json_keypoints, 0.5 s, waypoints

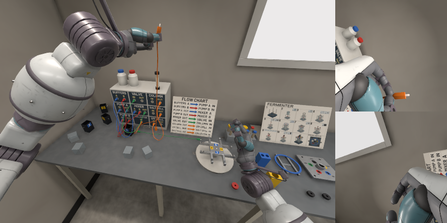R 526 -316 1194, 27 55 79, 92 -38 -6, 6, tips 24 39 133, 26 78 135, 8 54 93. L 679 -12 1493, 42 -91 0, -87 -40 29, 0, tips 24 -48 133, 28 -64 136, 9 -54 88. Base. Camera 152 -6 1536, 81 -6 -58, -7 -100 0
{"right": {"points": [492.9, -381.8, 1099.0, 513.6, -310.6, 1194.3, 538.0, -320.6, 1192.8], "thumb": [24.1, 39.3, 133.4], "index": [26.2, 77.7, 135.3], "middle": [8.4, 54.3, 93.1]}, "left": {"points": [628.8, 96.6, 1492.1, 670.5, -16.3, 1495.4, 687.9, -8.3, 1489.6], "thumb": [23.6, -48.1, 132.9], "index": [28.3, -63.8, 135.6], "middle": [9.0, -54.3, 87.6]}, "base": [0.0, 0.0, 0.000]}

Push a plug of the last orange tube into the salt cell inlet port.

{"right": {"points": [492.9, -381.8, 1099.0, 513.6, -310.6, 1194.2, 538.0, -320.6, 1192.7], "thumb": [24.0, 39.3, 133.4], "index": [26.8, 78.2, 135.0], "middle": [8.3, 54.4, 93.2]}, "left": {"points": [628.8, 96.6, 1492.2, 670.2, -16.4, 1495.6, 688.2, -8.1, 1489.6], "thumb": [24.6, -52.1, 131.5], "index": [29.1, -58.7, 132.5], "middle": [9.0, -54.2, 87.5]}, "base": [0.0, -0.1, 0.000]}
